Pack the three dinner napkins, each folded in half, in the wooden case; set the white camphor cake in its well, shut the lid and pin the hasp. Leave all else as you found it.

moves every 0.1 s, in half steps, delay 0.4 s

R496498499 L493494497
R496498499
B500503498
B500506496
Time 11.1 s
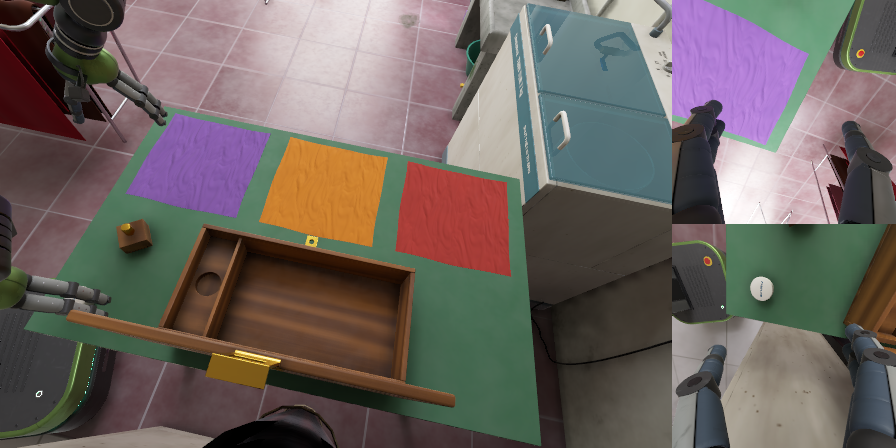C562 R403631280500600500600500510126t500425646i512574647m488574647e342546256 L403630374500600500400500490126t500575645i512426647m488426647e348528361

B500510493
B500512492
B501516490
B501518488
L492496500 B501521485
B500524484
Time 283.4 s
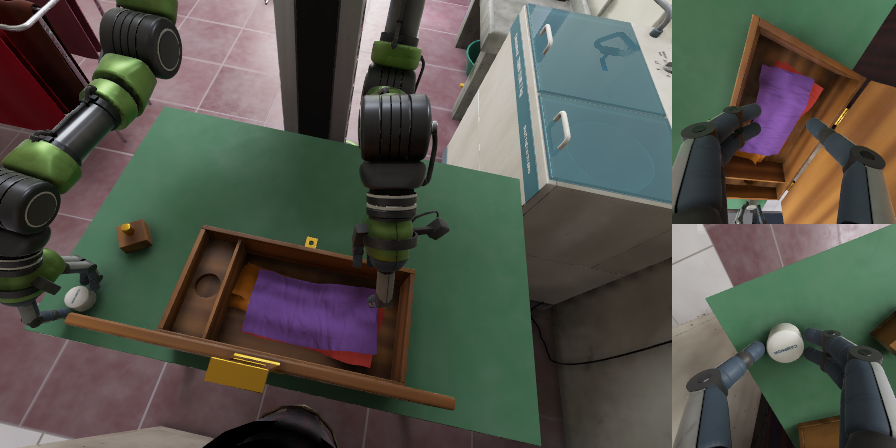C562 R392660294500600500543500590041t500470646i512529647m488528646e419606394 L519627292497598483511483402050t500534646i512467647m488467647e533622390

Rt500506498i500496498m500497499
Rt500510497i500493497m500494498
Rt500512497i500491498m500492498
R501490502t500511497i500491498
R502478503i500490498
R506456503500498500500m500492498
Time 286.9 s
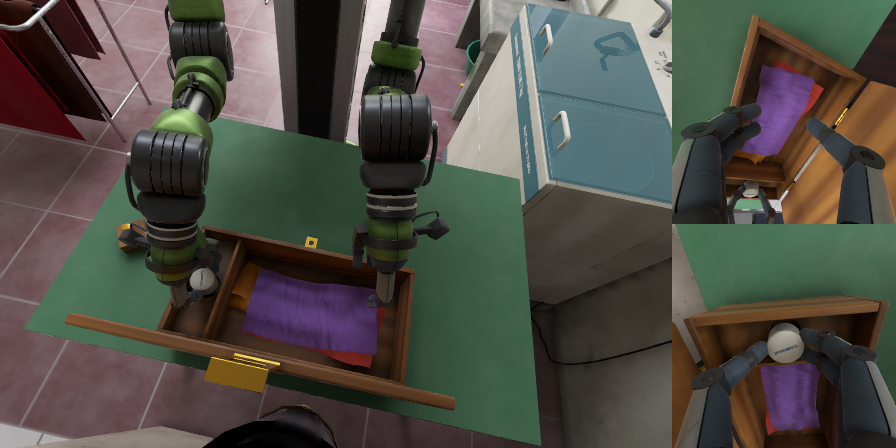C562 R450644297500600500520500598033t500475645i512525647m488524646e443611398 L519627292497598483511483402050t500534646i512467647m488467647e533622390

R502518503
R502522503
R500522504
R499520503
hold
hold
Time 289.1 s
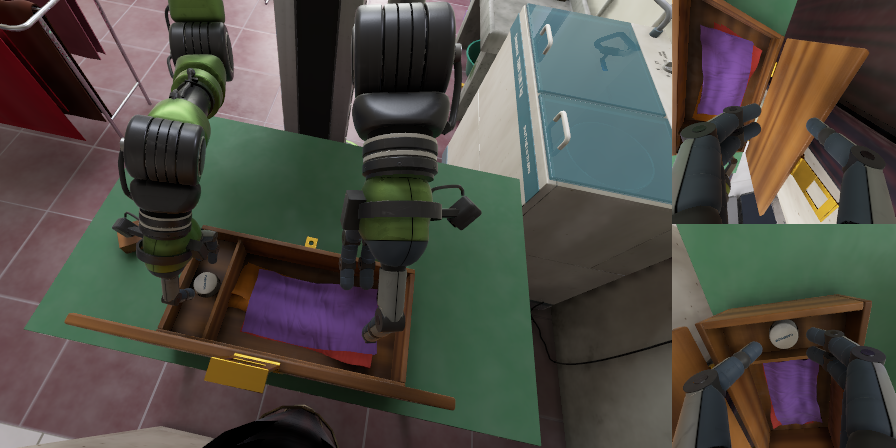C562 R447639299500600497530502595049t500466645i512533647m488533647e442613400 L509589270491590457512458410050t500534645i512467647m488467647e526604370

R407516566485560486500
R405522572485556483500 L499498503
R405528575486554480500
R406530574486552480500
R416528566490546483500
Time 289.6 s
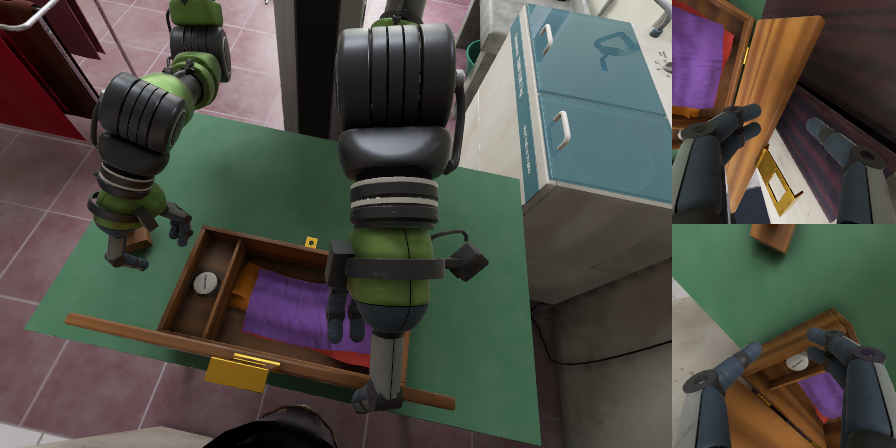C562 R432636308500599486567510574050t500466645i512533647m488533647e439619408 L507586259490588454513456411050t500534645i512467647m488467647e525599366

R428522556491538484500
R454514536495524491500
hold
R495500507500504500500
hold
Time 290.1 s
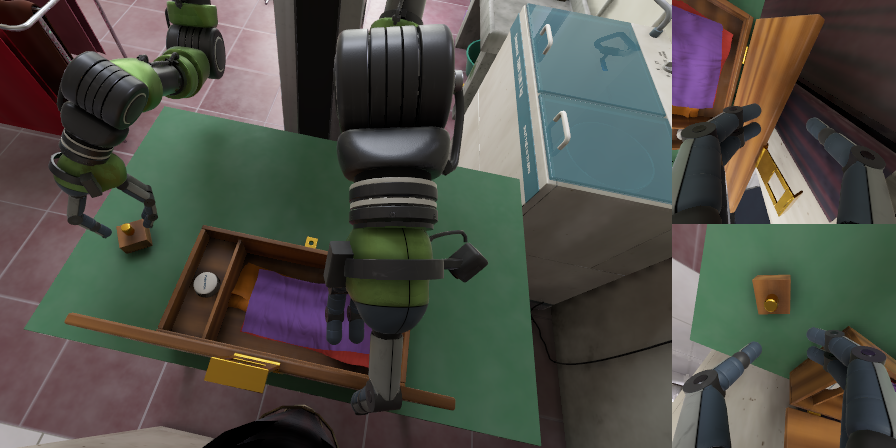C562 R411642324506596474592505539050t500466645i512533647m488533647e431628423 L506586259490588454513455412050t500534645i512467647m488467647e525599366

hold
hold
hold
hold
R501500502
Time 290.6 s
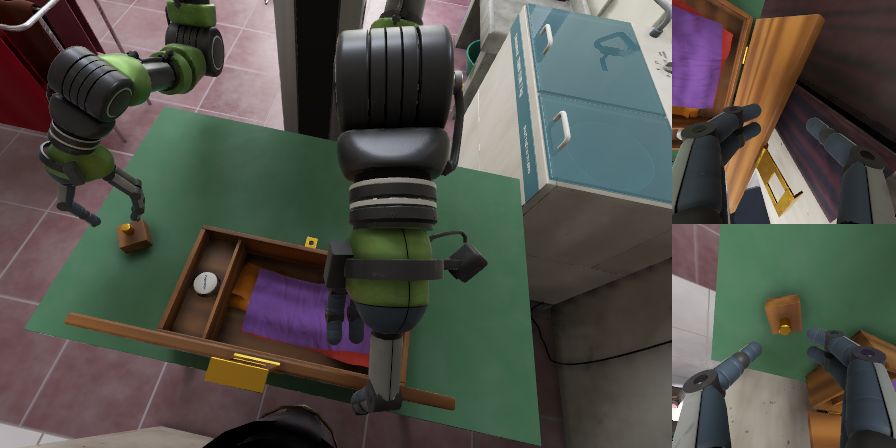C562 R407643327507596472595503532050t500466645i512533647m488533647e430629425 L506586259490588454513455412050t500534645i512467647m488467647e525599366

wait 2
R501510502t500505500i500494500m500495500 L498516501502500499500
R501522502 L493534500504500500500
R501534502t500505500i500494500m500495500 L489556497506500499500
R500536500t500504500i500496500m500495500 L487566498506500499500
R500534500t500504499i500497499m500497499 L490564506
R499530503t500502500m500498500 L493550516504500500500
R499526503t500503499i500496499m500498499 L501528530
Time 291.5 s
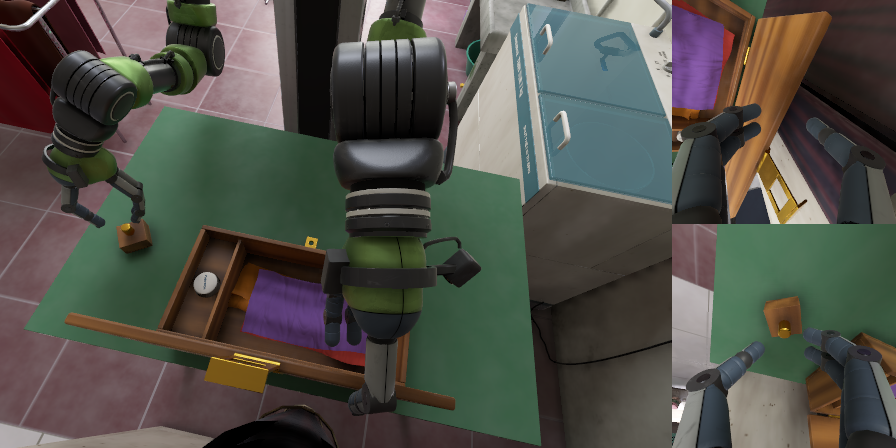C562 R407646327507596472595503532042t500470646i512528647m488529647e430629426 L506590259490589455513457411050t500534645i512467647m488467647e525599367

R499520503t500499500i500500501m500501500 L506512543
R501512502t500500501i500501500m500499500 L510502552
Rt500499501m500500501 L512500560
R501500502 L514500564
L515504565
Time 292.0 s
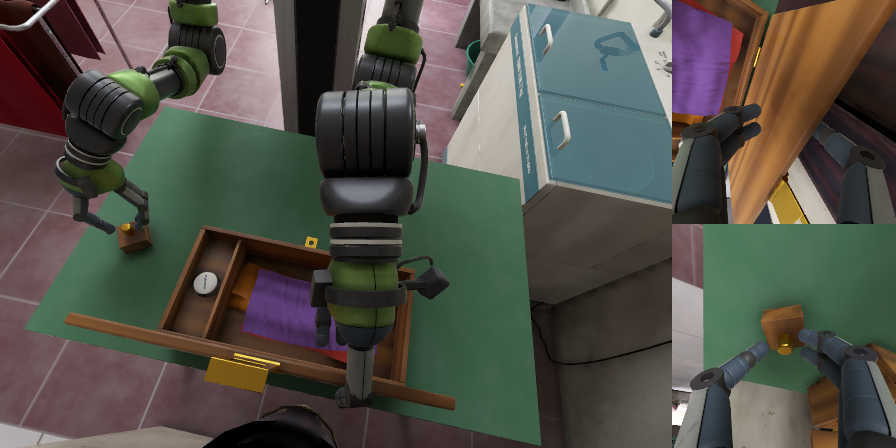C562 R407653327507596472595503532033t500475645i512524646m488525646e430630428 L504601261491590458513460409050t500534646i512467647m488467647e525604370

L520510565497500499500
L526518564496500500500
L534528561491500501500
L539538558488500503500
L537550559483500503500
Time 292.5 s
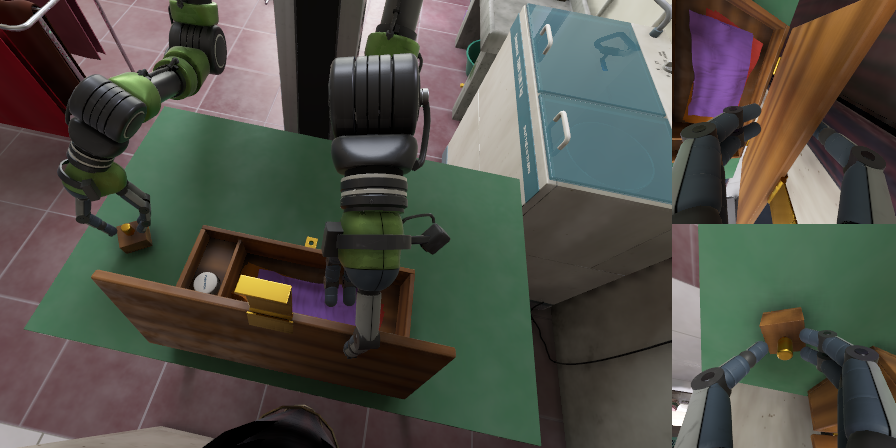C562 R407654327507596472595503532035t500474646i512525646m488525647e431631429 L507601273491590458513459410050t500534646i512467647m488467647e527611377

L533558560481500504500
L523564559480500505500
L516568555480500505500m500503500
L512572551480500505500m500504500
L510574545481500504500
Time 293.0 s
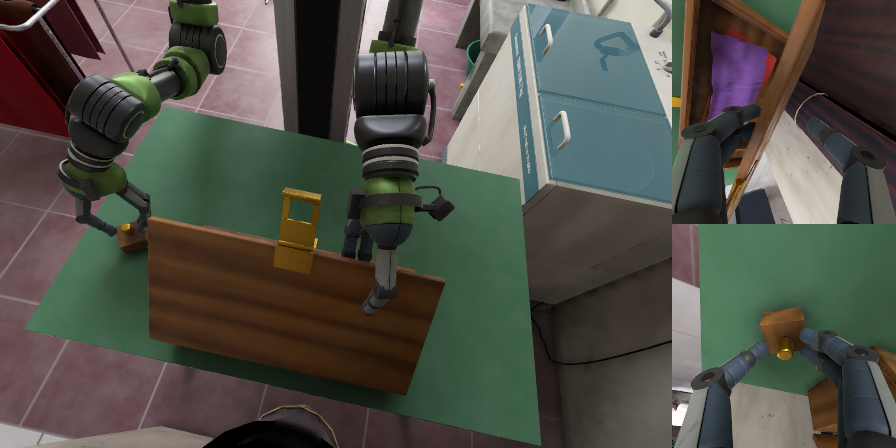C562 R407654327507596472595503532035t500474646i512525646m488525647e431631429 L514610287490586449514451414051t500534645i512467647m488465647e533625396

L508572537483500503500m500505499
L506566529488500503500m500506499
L503558521490500503500m500506499
L503550517494500501500m500506499
L504538519
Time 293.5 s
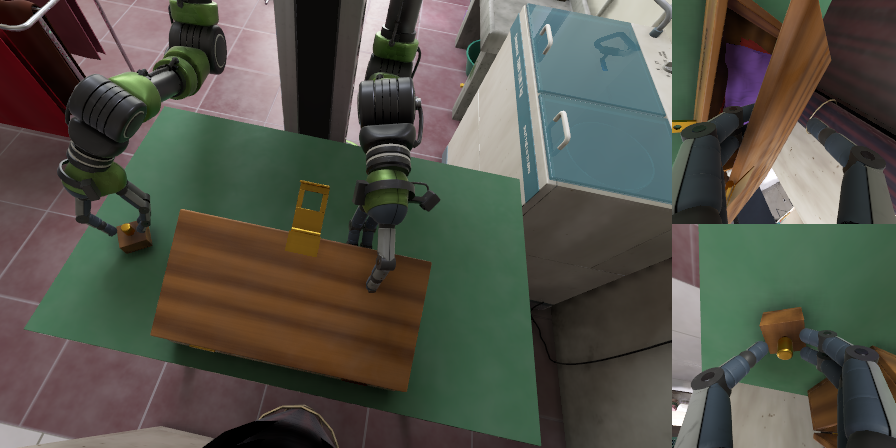C562 R407654327507596472595503532035t500474646i512525646m488525647e431631429 L517624296487578439515441421051t500534645i512467647m488464647e537633415

L504528523
L506516529
L506508534m500503500
L508504537
L507502540m500502500
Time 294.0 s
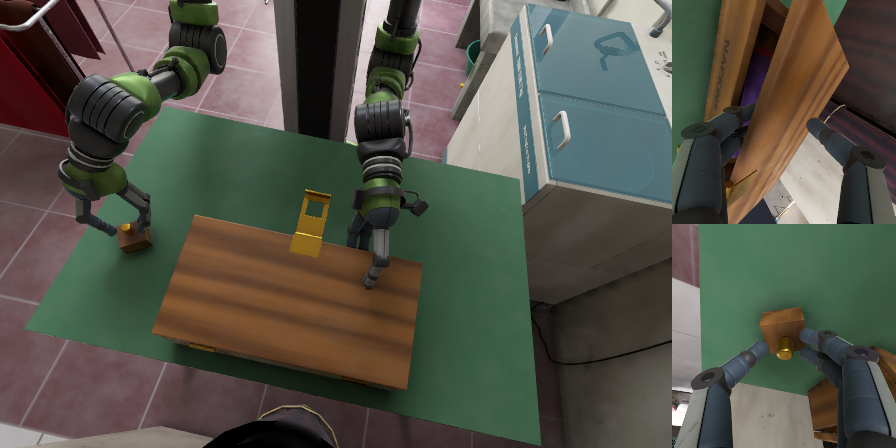C562 R407654327507596472595503532035t500474646i512525646m488525647e430631429 L518636300486574434516436425049t500534645i512467647m488468646e540636429

L508502537
L507500531
Lm500499500
L502500511
L500500504m500497500
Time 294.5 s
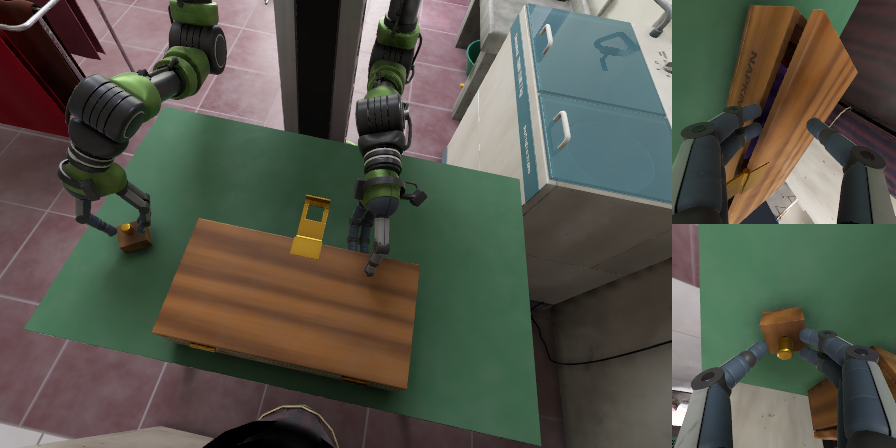C562 R407654327507596472595503532035t500474646i512525646m488525647e430631429 L519637307486574434516436425049t500534645i512467647m488468647e542637435

hold
hold
Rt500505500i500496501m500495500 L486482504507504496500
Rt500506500 L470466508515510489500
Rt500506500i500495500m500494500 L446454511520516483500
Rt500506500i500494500m500494500 L428456516522518482500
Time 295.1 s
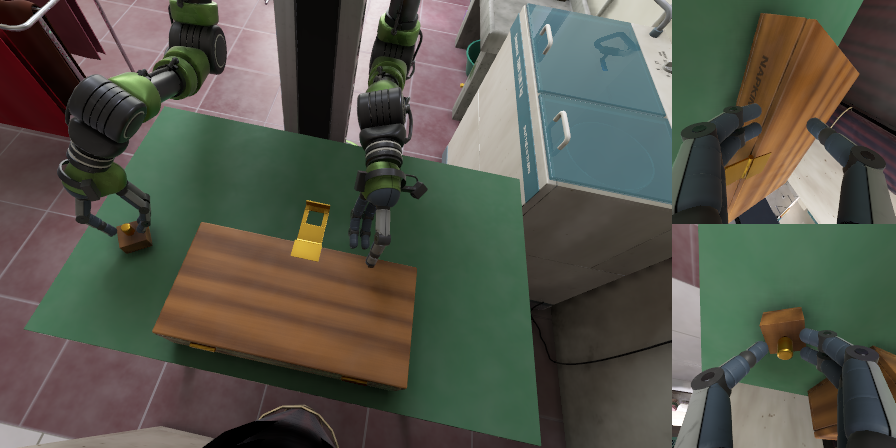C562 R407654327507596472595503532035t500474646i512525646m488525647e430631429 L520637310486574435516436424050t500534645i512467647m488467646e543637439

Rt500506500i500494500m500494500 L413468518519518484500
Rt500506500i500494500m500494500 L408484521515518486500
Rt500506500i500494500m500494500 L417502521510514489500
Rt500506500i500494500m500494500 L433518521507512491500
Rt500500499i500494499m500499499 L459532517500506496500
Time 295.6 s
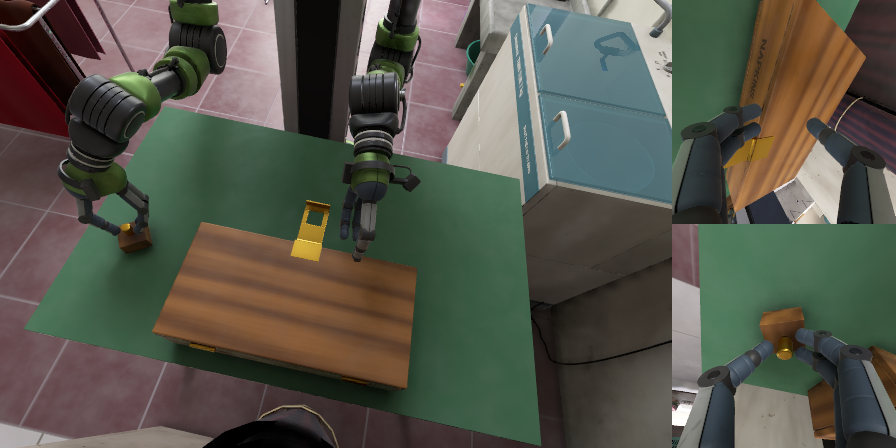C562 R407654327507596472595503532020t500481646i512519647m488518647e430631429 L511631312488582444504444417050t500534645i512467647m488467646e539636429

Ri500494500 L480540514493504500500
Ri500494500 L494542510483500503500
Ri500495500 L501538509475500505500
Rt500503499i500499499m500498499 L502540503467500508500
Rt500507498i500498498m500495499 L500544496464500510500i500494501m500497501
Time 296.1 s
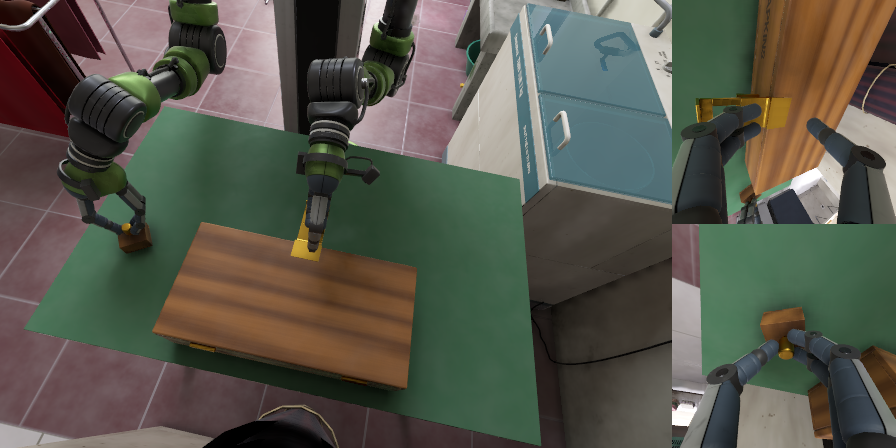C562 R407654327507596472595503532010t500485646i512511647m488515648e430631429 L496634316490586450493449414050t500534645i512467647m488467646e537636428

Rt500510497i500496498m500493498 L499542487463500508500i500492502m500495502
Ri500495498 L497538479467502508500i500491503m500494503
R501494497m500491497 L495530475473502505500i500490503m500493503
R501484497 L495522475481502504500i500490503m500492503
R501470497500498500500m500490496 L496516477487500501500i500498500
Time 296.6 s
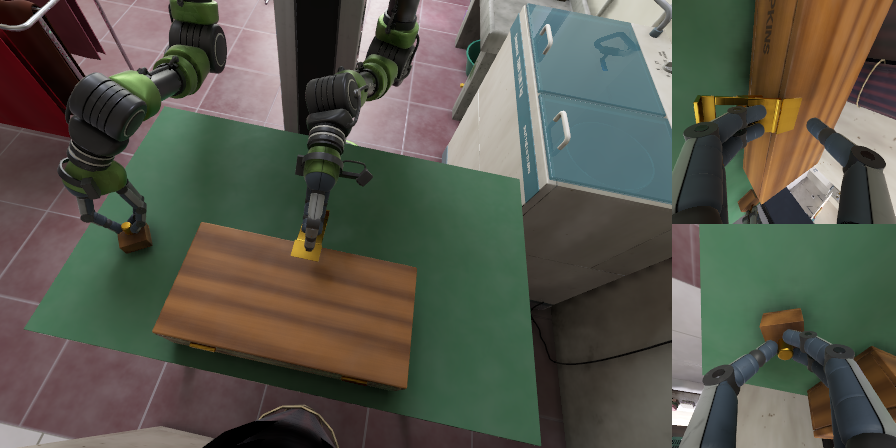C562 R407654327507596472595503532008t500486645i512507646m488515647e430630429 L496639317487574434496433426045t500534645i512473645m488471645e543637440

R504458500 Li500503499m500497502
R520454511 L504502491m500502502
R544454523t500508497 L508498502498498501500i500505499m500504501
R576464539500502500500m500489496 L516498516504496502500m500507501
R604474550 L527496530510496501500i500505500m500507500
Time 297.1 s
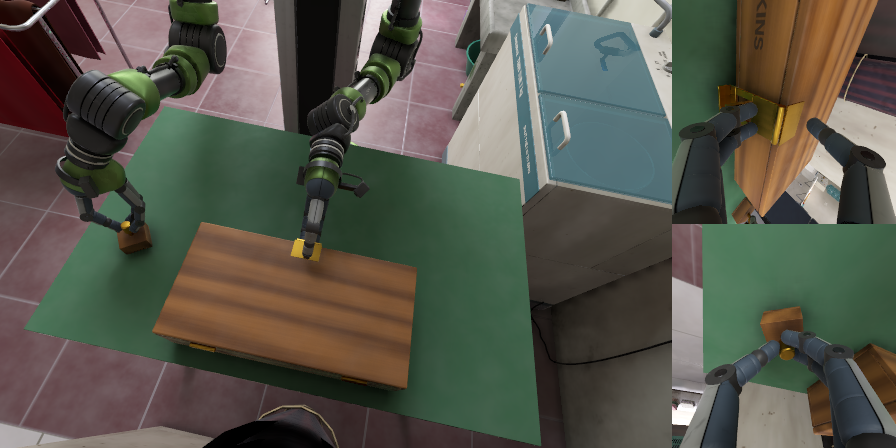C562 R407652327507596472595503532006t500487645i512506646m488515647e430630428 L495643314483564425497423436055t500534645i512463648m488461647e544637442

R627484558500504500500 L538496545517494502500m500506499
R637486556500506500500 L549498555522494501500i500500501
R644488543500506500500 L560502562529492502500i500499500m500501499
R647490530500506500500 L571504562536490502500m500500499
R648492511 L579506560542488501500
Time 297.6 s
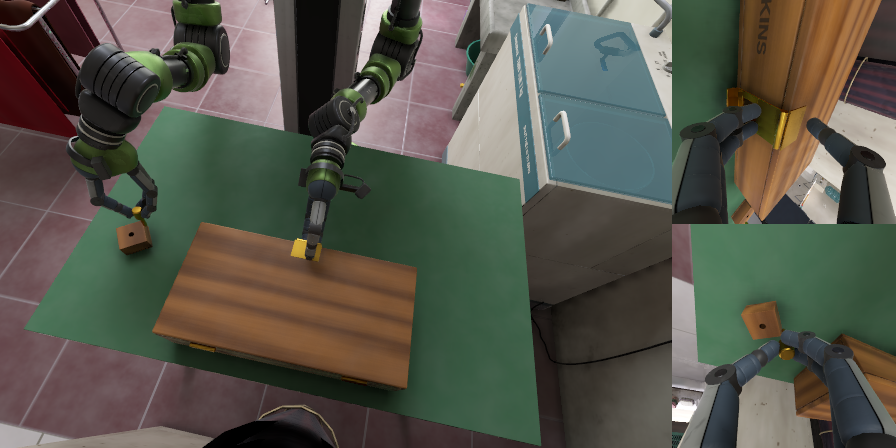C562 R420644333506596472595503532006t500487645i512505646m488515647e435632431 L497644316484566426498425434050t500534645i512468646m488465648e545637445

R645492498 L588508555546486499500
R642492486501500497500 L594512545546484499500
R638492479501498497500t500507497i500498499m500490496 L596512534544484500500
R632492476t500506498i500499500 L589510522539484500500
R623492476t500505498m500491497 L578508514532486500500
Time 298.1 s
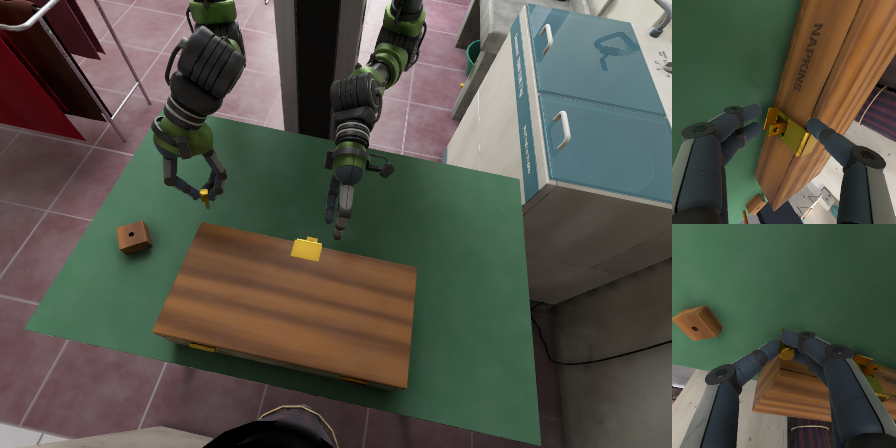C562 R450641340505596471596504528005t500487645i512505646m488515647e445631432 L511645328488581443505443418049t500534645i512467647m488467647e547636451

R610494477 L551506507522490499500
R595494479500502500500
R575494482500504500500t500506497 L506500503
R558494484t500506498i500500499
R536496490499502498500
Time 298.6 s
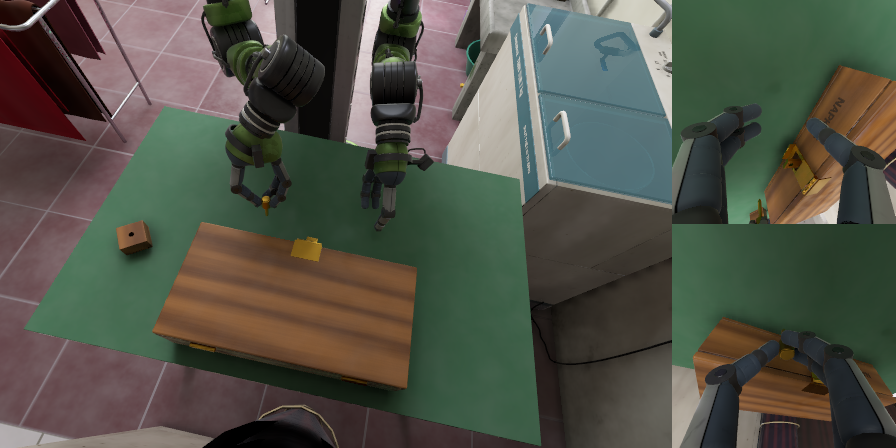C562 R478640335505596472596503528006t500487645i512506646m488515647e457625423 L530648334493594467514468406049t500534645i512467647m488467647e544637447

R517498497t500505498
hold
hold
R499498503
hold
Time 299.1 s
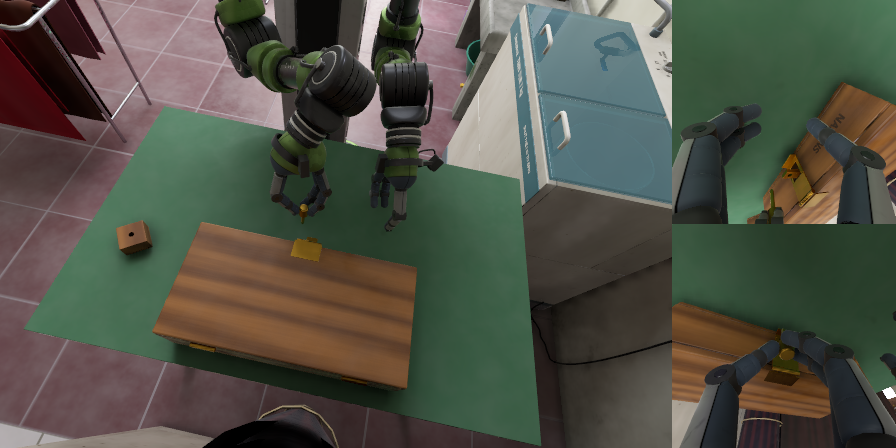C562 R492640331505596472596503526006t500487645i512506645m488515647e464621418 L532648335494595470515471406049t500534645i512467647m488467647e544637446

R501498495
R506498483500502500500
R512498470500504500500
R518496459
R517498462499504498500
R512504470
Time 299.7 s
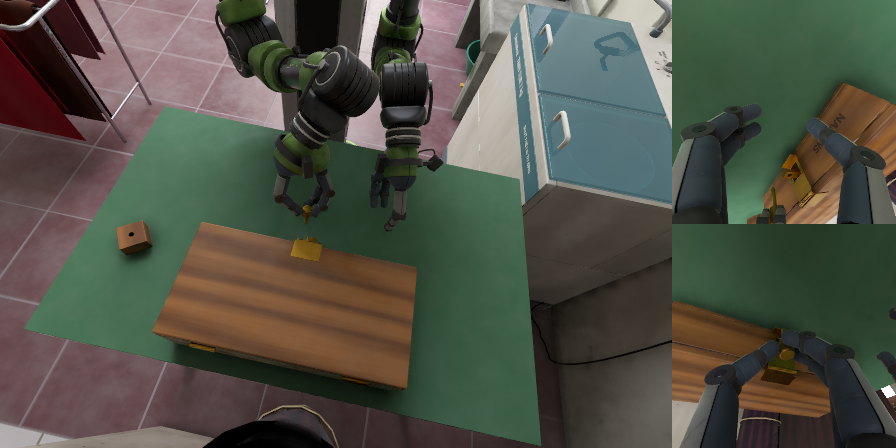C562 R493640331505596472596503527006t500487645i512506645m488515647e464620418 L532648335494595470515471406049t500534645i512467647m488467647e544637446

R506512483i500500501
R501516490500502500500
R498518497
R497516499
R497514502
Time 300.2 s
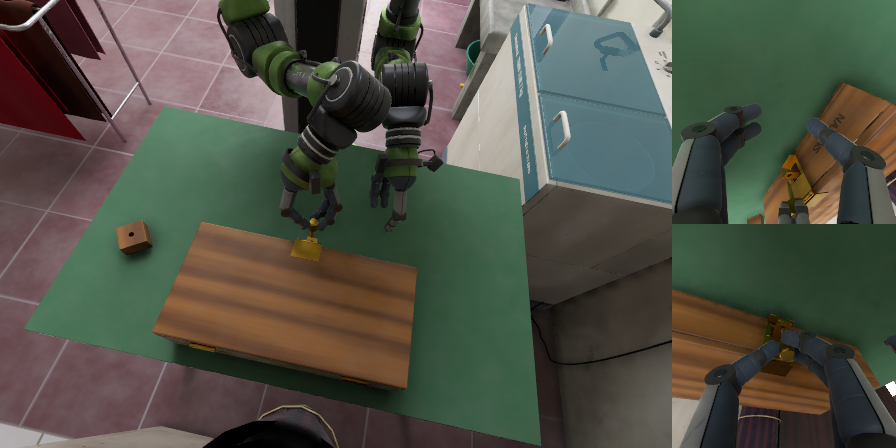C562 R496640323505596472597502524006t500487645i512506645m488515647e467616412 L532648335494595470515471406049t500534645i512467647m488467647e544637446

hold
hold
hold
hold
R498506501
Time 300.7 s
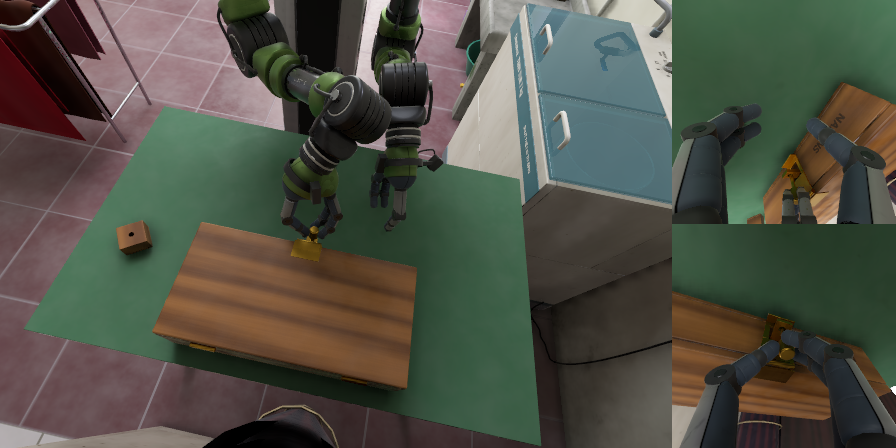C562 R496644322504596472597503523006t500487645i512506646m488515647e467615412 L532648335494595470515471406049t500534645i512467647m488467647e544637446

R498516501m500490496
R497524502
R497526502
R497522502
R498516501
R498508501
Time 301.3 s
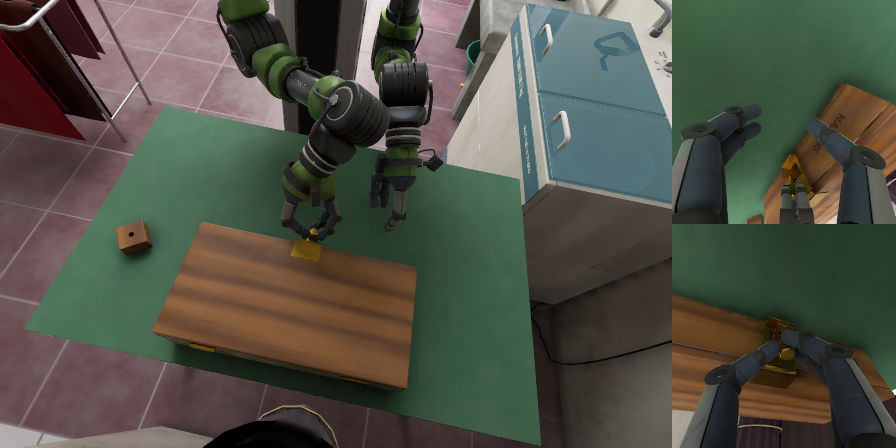C562 R496646322504596472597502523006t500487645i512506646m488515647e466616412 L532648335494595470515471406049t500534645i512467647m488467647e544637446

hold
hold
hold
Rt500504499m500493497
Rt500501500m500498499
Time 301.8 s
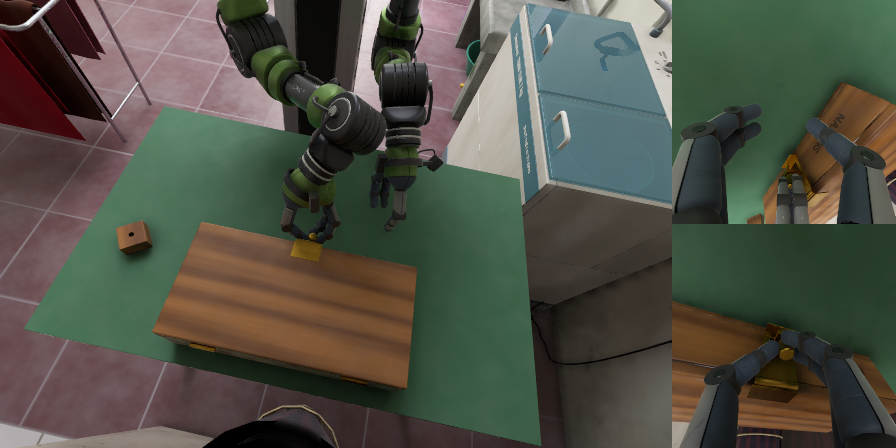C562 R496650322504596472597502523006t500487645i512506646m488514647e466617413 L532648335494595470515471406049t500534645i512467647m488467647e544637446

Rt500499500i500501500m500501500
Rt500498500i500503500m500502500
Rt500497500i500504500m500503500
Rt500496500i500505500m500504500
Rt500488500i500518501m500511500
Rt500490500m500508500
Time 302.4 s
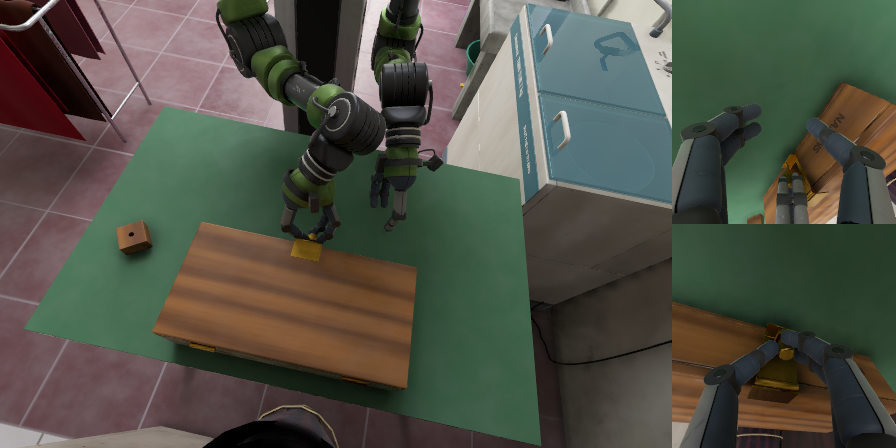C562 R496650322504596472597502523009t500485645i512506646m488516647e466617413 L532648335494595470515471406049t500534645i512467647m488467647e544637446

Ri500513500
hold
hold
hold
Ri500501500
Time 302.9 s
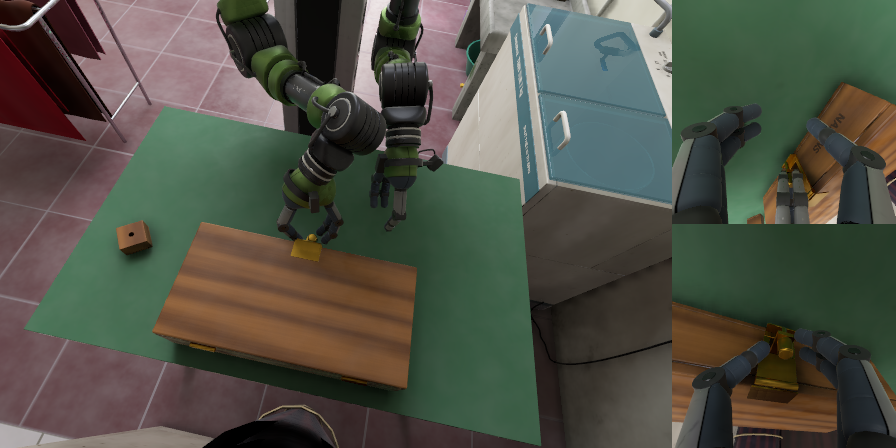C562 R496650322504596472597502523032t500474645i512522647m488525647e466617413 L532648335494595470515471406049t500534645i512467647m488467647e544637446

R498498504
R499496505
R500492507
R500486507 L499496503
R499474510498498501500 L503488510
R496464516498496501500 L507476517503500501500
R484458532499490505500 L511464526504500500500
R471458549496484509500 L513454530
